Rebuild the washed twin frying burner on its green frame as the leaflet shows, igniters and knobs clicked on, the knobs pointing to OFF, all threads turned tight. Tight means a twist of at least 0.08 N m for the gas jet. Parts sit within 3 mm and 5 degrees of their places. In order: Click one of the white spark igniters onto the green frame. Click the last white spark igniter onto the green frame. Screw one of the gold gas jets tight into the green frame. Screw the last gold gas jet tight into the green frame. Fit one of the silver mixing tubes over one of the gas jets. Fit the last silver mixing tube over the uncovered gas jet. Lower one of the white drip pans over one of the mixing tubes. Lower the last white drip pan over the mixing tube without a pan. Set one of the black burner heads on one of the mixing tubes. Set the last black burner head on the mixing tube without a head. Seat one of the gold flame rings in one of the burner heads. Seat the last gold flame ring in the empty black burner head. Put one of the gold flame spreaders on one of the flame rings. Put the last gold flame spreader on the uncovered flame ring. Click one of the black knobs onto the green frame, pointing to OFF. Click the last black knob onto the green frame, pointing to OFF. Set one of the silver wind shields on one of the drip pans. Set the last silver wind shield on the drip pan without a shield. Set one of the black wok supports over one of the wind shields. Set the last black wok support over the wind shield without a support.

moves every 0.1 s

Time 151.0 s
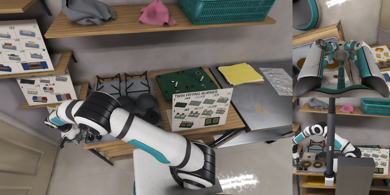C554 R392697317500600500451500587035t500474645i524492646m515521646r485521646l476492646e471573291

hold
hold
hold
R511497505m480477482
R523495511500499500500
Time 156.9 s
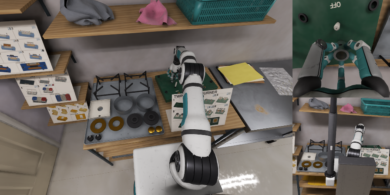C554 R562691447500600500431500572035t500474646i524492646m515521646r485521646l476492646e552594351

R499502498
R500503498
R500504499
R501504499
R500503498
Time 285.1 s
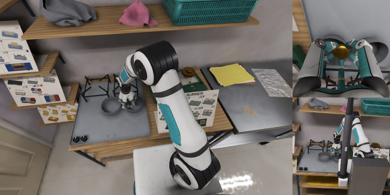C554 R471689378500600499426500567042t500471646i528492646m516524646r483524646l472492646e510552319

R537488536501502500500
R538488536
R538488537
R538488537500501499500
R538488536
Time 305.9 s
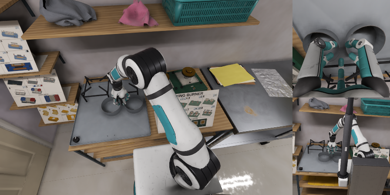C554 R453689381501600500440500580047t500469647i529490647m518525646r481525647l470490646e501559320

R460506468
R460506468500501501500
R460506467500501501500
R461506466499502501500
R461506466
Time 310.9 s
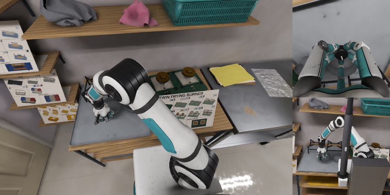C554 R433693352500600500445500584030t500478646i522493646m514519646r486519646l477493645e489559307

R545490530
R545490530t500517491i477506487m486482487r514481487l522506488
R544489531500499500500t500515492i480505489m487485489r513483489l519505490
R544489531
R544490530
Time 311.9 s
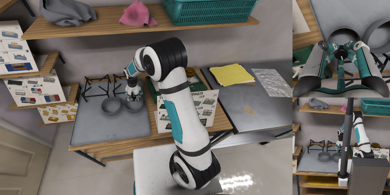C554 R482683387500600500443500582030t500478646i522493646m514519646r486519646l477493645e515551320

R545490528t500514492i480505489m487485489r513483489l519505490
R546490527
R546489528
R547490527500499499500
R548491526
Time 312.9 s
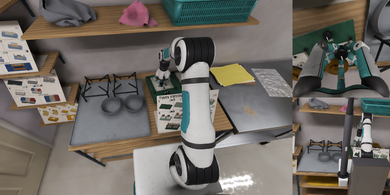C554 R535676415500600499440500580030t500478646i522493646m514519646r486519646l477492645e538555331

R552501518t500516492i478505488m486484489r514482488l521505489
R552505516t500515493i479504489m487485490r513483489l520505490
R552508515501499500500
R552510512
R552510510
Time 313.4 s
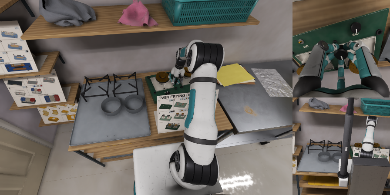C554 R563681424500600500440500580030t500478646i522493646m514518646r486519646l477492646e551563337

R552511508
R553511506500499499500
R553511504t500517491i477505487m486483488r514481487l523505487
R553511503501499500500t500515492i480505489m487485489r513484489l520505489
R551511501
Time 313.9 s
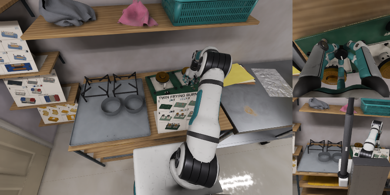C554 R593688427499600500438500579030t500478646i522493646m514518646r486519646l477492646e565574341

R547511499
R535513498
R522515498i480504489
R511514498
R505512499
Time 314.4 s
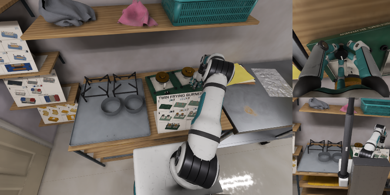C554 R607696427500600500438500579030t500478646i522493646m514518646r486519646l477492646e574584343

hold
R500501498
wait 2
R499499499
hold
R498499499
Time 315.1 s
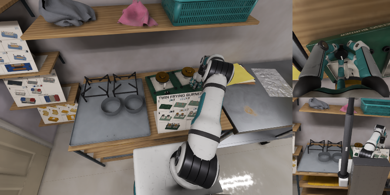C554 R607697427500600500438500579030t500478646i522493646m514518646r486519646l477492646e574585343

hold
hold
R499499499
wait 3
R499499498
R498501498
R499503499500501500500
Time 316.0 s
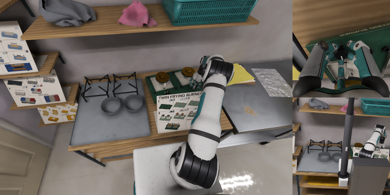C554 R607697426500600500438500579030t500478646i522493646m514518646r486519646l477492646e574585343

R499504499
R500503499
R500503499
R499504498
R499505499
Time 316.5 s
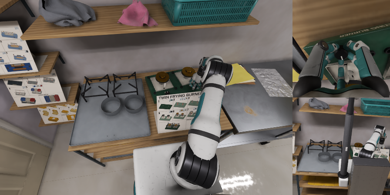C554 R607700426500600500439500579030t500478646i522493646m514518646r486519646l477492646e574587344

R499504499
R499504499m487486490r512484490l521504489
R499504498
R499504498t500517491i477505487m486483488r514482488l523505487
R499506499t500519489i474506485m484481485r516479485l526506484
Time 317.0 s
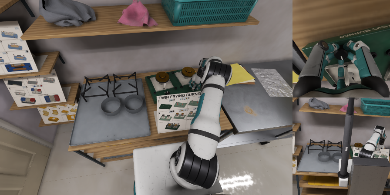C554 R607702427500600500439500579030t500478646i522493646m513518646r486519646l477492646e574588344

R499508499t500521488i472506483m483479483r517477483l528507482
R499509498m483479484
R499510498r517478484
Ri473509482m484478483r518477482l526509484
hold
hold
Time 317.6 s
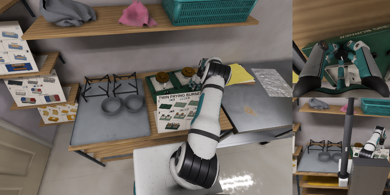C554 R607702427500600500439500579029t500478646i522493645m514518645r486518646l477493645e574589345

R498503498
R498499498
R499498498
hold
hold
hold
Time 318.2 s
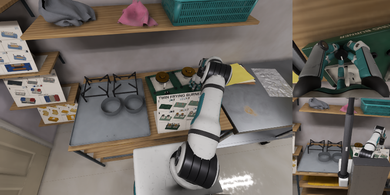C554 R607702426500600500439500579029t500478646i522493645m513518645r486518646l477493645e574588344

hold
R498497499t500511495i485505493m491488493r510487493l514504493
Rt500499500i499500500m500499500r500499500l501500500
Ri501500500m501500500r500501500l499500500
Rm500500499
Rt500500499i500500499m500500499r500500499l500500499
Rt500500499i501500499m500501499r500500499
Rt500497499i504499499m502503499r499503499l497499499
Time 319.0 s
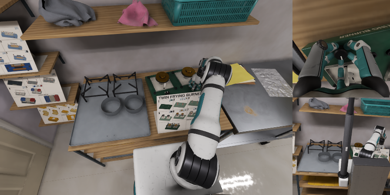C554 R607702426500600500439500579035t500475646i523493646m515520646r484520646l474492646e574588344

Rm503503500
R499496499t500497499i502499500m502502500r499503499
R499489498t500498500r499501500l499500500
R497481497t500496501i503499501m502503501r498503501l497499501
R489474495t500493501i507498501m504506501r496505501l494498501
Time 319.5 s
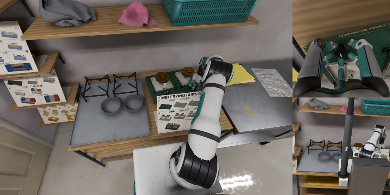C554 R606698426500600500439500579042t500471646i527491645m517523645r482523646l471491645e573585343

R479471493t500490501i510497501m506509501r495508501l490497501
R466475490500499500500t500489501i512496501m507510501r494510501l489496501
R455481488t500488500i512496500m507510500r493510500l488496500
R450485488t500488500i512496500m507510500r493510500l488496500
R449487488499499500500t500488500i512496500m507510500r493510500l488496500
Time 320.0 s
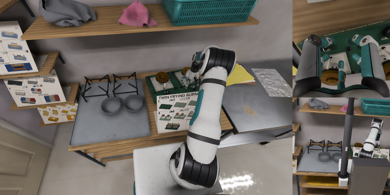C554 R586686422500600501438500579073t500455647i542487646m526536646r474536647l456486646e563568338

R449488489t500489500i512496500m507510500r493510500l488496500
R449487492500499500500t500489500i512496500m507510500r493510500l488496500
R449487493t500489500i512496500m507510500r493510500l488496500
R449487493500499501500t500488500i511496500m507510500r493510500l488496500
R450488494t500488500i511496500m507510500r493510500l489496500
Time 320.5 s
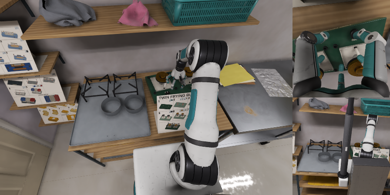C554 R558679417501600500437500578108t500437647i559481647m536550647r464550647l439480646e550558333

R450489495t500488500i511496500m507510500r493510500l489496500
R448493495500499501500t500489500i512496500m507510500r493510500l489496500
R448496495t500489500i512496500m507510500r493510500l489496500
R448498495499499500500t500489500i511496500m507510500r493509500l489497500
R448500495t500492500i511497500m507509500r493509500l489497500
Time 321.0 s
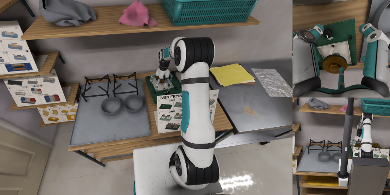C554 R529676415501600500436500577145t500419647i577475647m547565647r453565647l422474647e537555331

R449501494500499501500t500493501i509497500m506508500r494508500l492498500
R449501494t500494500
R449502493500499501500
R449502492500498500500t500498499
R449501492
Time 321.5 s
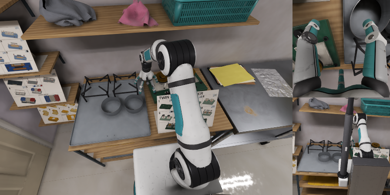C554 R499677412501600500434501575158t500410647i586472647m553573647r447573647l414472647e524558331

R449501491
R450502488500499501500
R451502487
R451502485
R451502483500499501500
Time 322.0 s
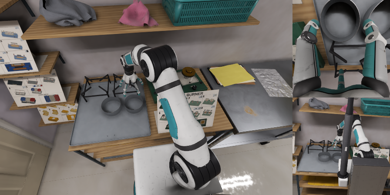C554 R471679406501600500433501575158t500410647i586472647m553573647r447573647l414472647e511562329

R452501481
R453501479
R454501477500499501500
R456502475
R460504474500499500500
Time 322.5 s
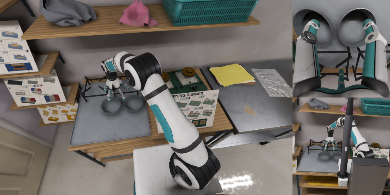C554 R444680394500600500432500573158t500410647i586472647m553573647r447573647l414472647e498566325

R466506476
R475508481
R484507487500499501500
R493504493
R499501497
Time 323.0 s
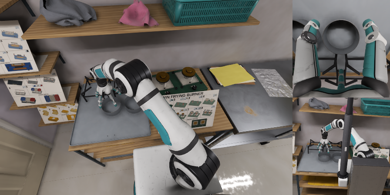C554 R431684386500600500431500573158t500410647i586472647m553573647r447573647l414472647e492570322

hold
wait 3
R502498499
R503498499
R503498499
hold
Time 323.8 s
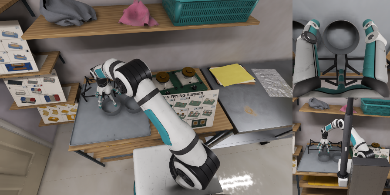C554 R431684386500600500431500572158t500410647i586472647m553573647r447573647l414472647e492569322

hold
R501508499
R501517499
R501523499
R501525500
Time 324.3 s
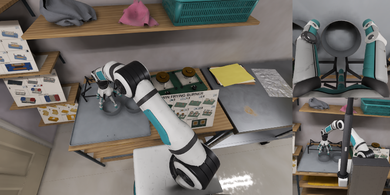C554 R431691386500600500431500572158t500410647i586472647m553573647r447573647l414472647e490573323

R502526499
R502525499
R501520499
R501516499
R501512499
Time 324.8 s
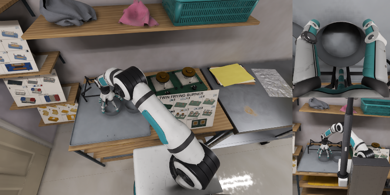C554 R431704386500600500431500572158t500410647i586472647m553573647r447573647l414472647e488581326

R502508499t500502500i498501500m499498500r501498500l502500500
R502505499t500505500i495502500m497496500r503496500l505501500
R501504499t500505500
Rt500504500i496501500m498497500r502497500l504501500
Rt500503500i501500500m498497500r502497500l504502500
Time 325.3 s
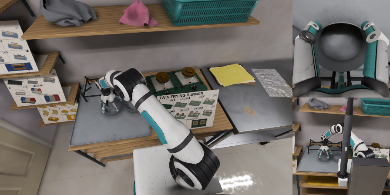C554 R432708386500600500431500572154t500416646i582473647m550569647r450569647l420474647e487583326

Rt500498500m498497500r499501500l504502500
Rt500501501i495502501m498497501r502498501l503501501
Rt500507502i488504503m494492503r506492503l509503503
Rt500512503i481506504m489486504r511485504l517506504
Rt500512503i482506504m489485504r511485504l518506504
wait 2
R501491498r510486503
R502483497
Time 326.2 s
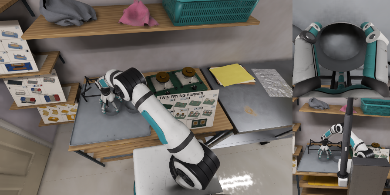C554 R432705385500600500431500572151t500416647i580474647m549567647r451567648l421474647e488582326

R502475494
R503469490
R506462489
R511457490
R523459497500500500500
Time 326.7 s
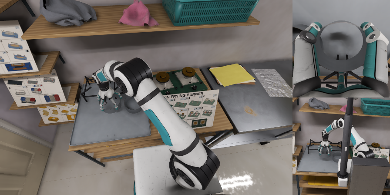C554 R435686381500600500431500572151t500416647i580474647m549567647r451567648l421474647e492568320

R536465505
R543470510
R546473512
R547477514
R548481516
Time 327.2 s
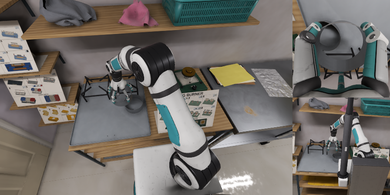C554 R459672388499600500431500572151t500416647i580474647m549567647r451567648l421474647e506553318

R549487518
R550491519
R550493521
R549493523
R547493525
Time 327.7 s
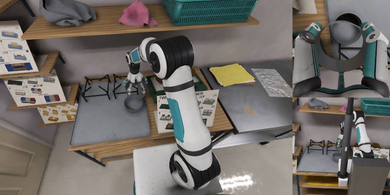C554 R486668400500600500431500572151t500416647i580474647m549567647r451567648l421474647e519550321

R546493527
R546493528
R545493529
R543493531
R542494532
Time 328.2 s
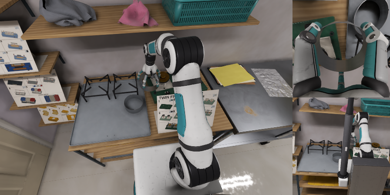C554 R510665417500600500431500572151t500416647i580474647m549567647r451567648l421474647e529553328

R541494533
R541495535
R539496536
R537499537i482505503m491485503
R533503534
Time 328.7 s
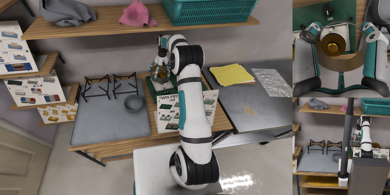C554 R531664437500600499431500572151t500416647i579474647m549567647r451567648l421474647e537566340

R528509528
R517515518
R508520508
R502517501
R501512499
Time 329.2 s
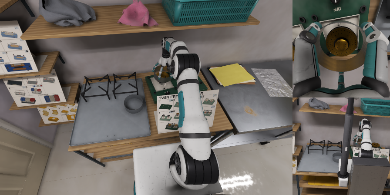C554 R538673444500600500431500572151t500416647i579474647m549567647r451567648l421474647e541579347

R500505499
R500501499
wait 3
Ri482506503m491486503l517505503
hold
R500498498
hold
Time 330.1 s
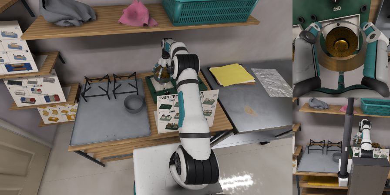C554 R538675444500600500431500573151t500416647i579474647m549567647r451567648l421474647e541580347

hold
hold
R501499499
R501501498
R501504498
R501507499
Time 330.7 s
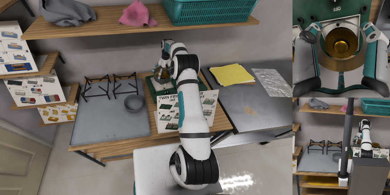C554 R538677444500600500431500573151t500416647i579474647m549567647r451567648l421474647e541580347

R501509499i481507504l516504503
R501510499
R501511499
R501512498
R500512498
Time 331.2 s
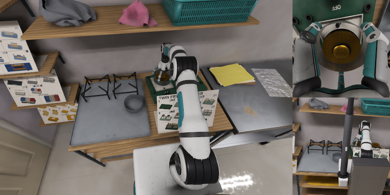C554 R538684444500600500431500573151t500416647i579474647m549567647r451567648l421474647e541584348

R500511499
R501511499
R501511499
R501511499
R501511499
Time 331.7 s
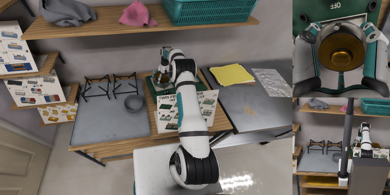C554 R538691444500600500431500573151t500416647i579474647m549567647r451567648l421474647e541588350

R501509498
R500506499
R500504499
R501502499
R501500499
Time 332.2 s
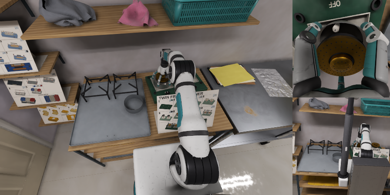C554 R538694444500600500431500573151t500416647i579474647m549567647r451567648l421474647e541590351

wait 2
Rt500505501i490503502m495493502r505493502l508502502
Rt500499500i500500501m500500501r500500501l500500501
Ri501500500m500501500r500501500l499500500
Rm501500500
Rt500500501i501500500m501500500r500501500l500500501
Rt500499500m501500500l499500500
Rt500496500i503499500m502503500r498502500l497499500
hold
R500497498r499501500
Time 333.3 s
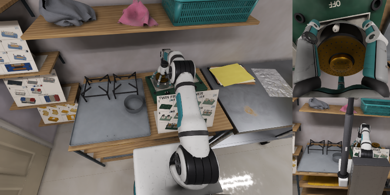C554 R538694444500600500431500573158t500410647i584473647m552572647r448571647l416473647e541590351

R500490498r499501500l498499500
R499481497500501500500i501500500m500501500
R497472494500502500500
R494467490500502500500r500501500
R486468482500504500500
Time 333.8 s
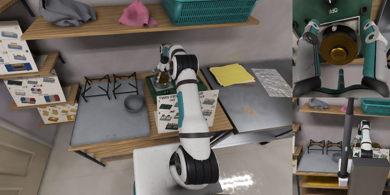C554 R535681441500600500434500575158t500410647i586473647m553573647r447572647l415472647e540581347

R479474474500507500500
R473484467500510500500
R468493463500511500500
R465498463499511500500
R464500464499511500500
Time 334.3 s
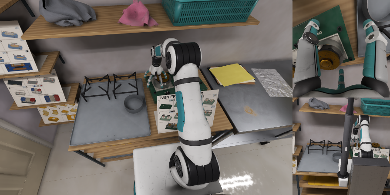C554 R518676423501600500449500586158t500410647i586473647m553573647r447573647l415472647e533562337

R463503464500511501500
R463504465500511501500
R462504466499511500500
R461504467499511500500
R461504468500512501500
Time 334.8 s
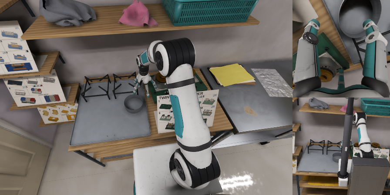C554 R496679404501600500470500595158t500410647i586473647m553573647r447573647l415472647e523555328

R461504470500511501500
R464507473499510500500
R468508477499509500500
R475509483500506501500
R484508488500504501500
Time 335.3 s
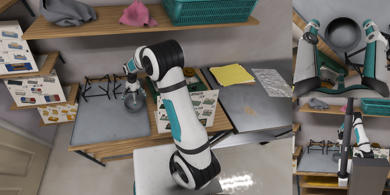C554 R478683392501600500486500599158t500410647i586473647m553573647r447573647l415472647e514554323

R493504493
hold
R501499499
hold
R501500499
R501507499
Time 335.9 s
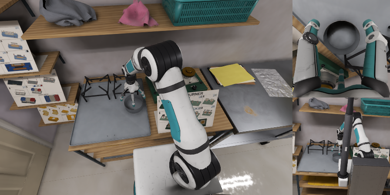C554 R476684391500600500487500599158t500410647i586473647m553573647r447573647l415472647e513555323

R501516500
R501523500
R501526500
R501526500
R501525499
